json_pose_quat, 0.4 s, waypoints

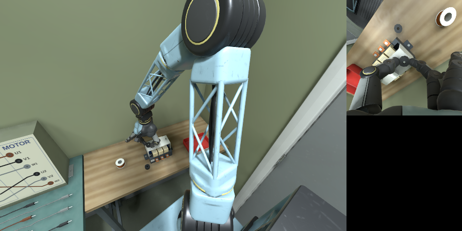R 519 -45 970, 2 1 -100, 84 54 2, 22, tips 0 -24 175, 30 118 163, 0 22 178, -30 116 164. Camera 8 154 1648, 61 -44 -66, -59 -81 0
{"arm": {"position": [0.519, -0.045, 0.970], "rotation": [0.005, 0.481, 0.877, 0.008], "gripper": 0.022, "thumb": [0.000, -0.024, 0.175], "index": [0.030, 0.118, 0.163], "middle": [0.000, 0.022, 0.178], "ring": [-0.030, 0.116, 0.164]}}

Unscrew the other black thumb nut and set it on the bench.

{"arm": {"rotation": [0.004, 0.468, 0.884, 0.008], "gripper": 0.007, "thumb": [0.000, -0.013, 0.171], "index": [0.030, 0.108, 0.169], "middle": [0.000, 0.002, 0.170], "ring": [-0.030, 0.110, 0.168]}}
